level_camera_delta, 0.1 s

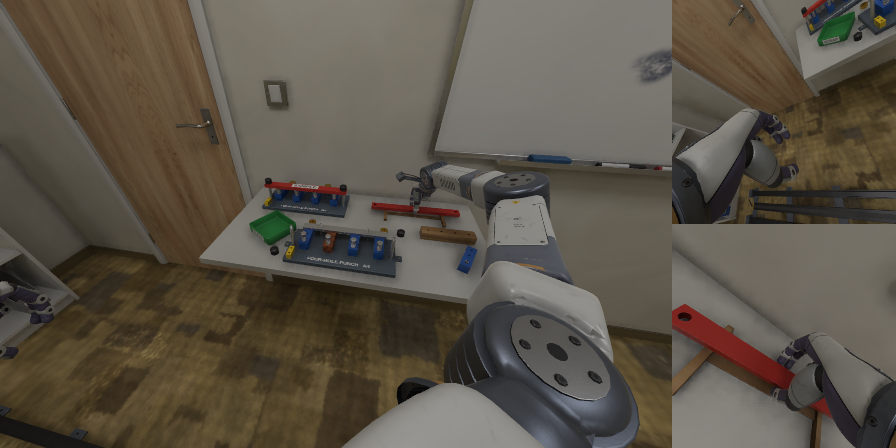R 317 513 779, 0 100 0, 19 0 98, 36, tips 14 21 124, 24 72 125, 6 72 126, -10 43 56, -22 42 51. L -507 369 189, 0 100 0, 14 0 -99, 41, tips 15 -19 124, 24 -75 125, 7 -75 126, -10 -40 66, -21 -39 60. Base. Head -41 37. Camera 526, 0 61 79, 100 0 0

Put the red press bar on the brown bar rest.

R500500500500500500510t501494500i500505500m500506500r500498506l501498505 L500500500500500500501t500500500i500501500r500500500l500500500 B500500500 E501500
